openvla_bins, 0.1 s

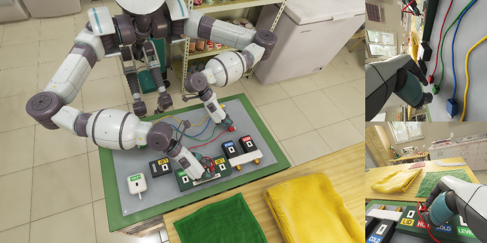R 108 191 789, 62 26 74, 30 79 -53, 4, tips 22 42 153, 23 77 155, 9 55 81. L 218 -13 953, 66 21 72, -28 -82 50, 11, tips 22 -37 153, 23 -81 155, 9 -55 93. Base. Camera 840, 5 -53 -85

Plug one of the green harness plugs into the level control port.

128 129 129 128 128 128 0 128 128 128 128 128 128 128 128 128 128 130 131 128 128 128 19 128 129 128 128 129 128 128 128 128 128 128 128
